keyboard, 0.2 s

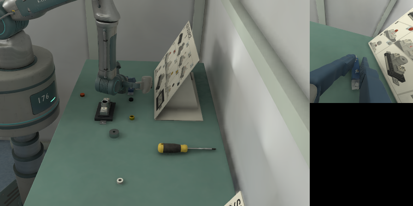R -81 733 1345, 31 41 86, 95 -7 -31, 17. Camera 1601, 1 53 85, 100 -3 0

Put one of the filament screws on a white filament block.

> d2 f3 w1
